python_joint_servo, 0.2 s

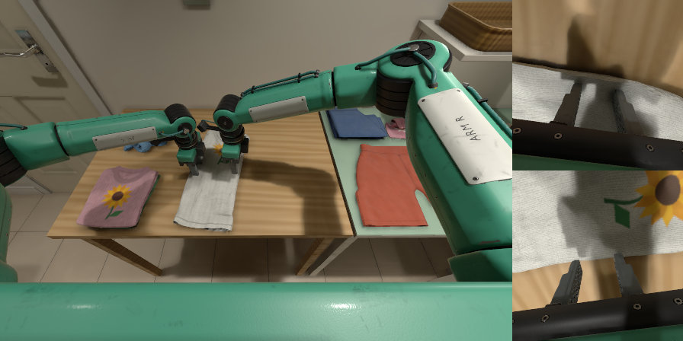R joints 95 5 -114 85 99 -67 -7, 565 68 57, -1 1 -100, 99 -11 -1, 42. L joints 78 42 -95 99 -102 78 144, 585 210 19, 1 0 -100, 100 -7 1, 40. Torso joints 579. Base. Head 0 53. Camera 130 1 602, 60 0 -80, 0 -100 0
right.servo_j([1.663, 0.081, -1.988, 1.480, 1.720, -1.169, -0.116])
right.gripper.move(0.042)
left.servo_j([1.353, 0.737, -1.664, 1.722, -1.782, 1.356, 2.520])
left.gripper.move(0.040)
torso.move(0.579)
base.move(0.000, 0.000, 0.000)
head.move(-0.001, 0.921)

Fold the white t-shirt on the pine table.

right.servo_j([1.658, 0.078, -1.986, 1.464, 1.718, -1.172, -0.152])
left.servo_j([1.351, 0.735, -1.666, 1.717, -1.778, 1.357, 2.517])
head.move(-0.003, 0.921)
